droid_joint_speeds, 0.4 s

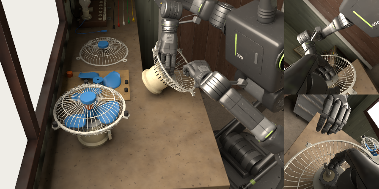R joints 124 62 -95 134 95 -58 21, 387 -129 941, 4 1 -100, 59 81 3, 35, tips 9 23 123, 23 71 125, 6 75 123, -10 43 56, -22 42 51. L joints 76 40 -51 114 125 -65 -48, 367 13 966, -9 -50 -86, 35 79 -50, 25, tips 15 -27 125, 21 -67 125, 5 -66 126, -12 -68 121, -27 -69 109. Torso joints 171. Base. Camera 997 760 1698, -37 -67 -64, -87 48 -1

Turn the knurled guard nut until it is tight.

[0.00, 0.00, 0.00, 0.00, 0.00, 0.00, 0.00, 0.79, 0.000, 0.000, 0.000, 0.000, 0.000, 0.000, 0.000, 0.000, 0.000, 0.000, 0.000, 0.000, 0.000, 0.000, 0.000, 0.00, 0.00, 0.00, 0.00, 0.00, 0.00, 0.00, 0.74, 0.000, 0.000, 0.000, 0.000, 0.000, 0.000, 0.000, 0.000, 0.000, 0.000, 0.000, 0.000, 0.000, 0.000, 0.000, 0.000, 0.000, 0.000, 0.000]
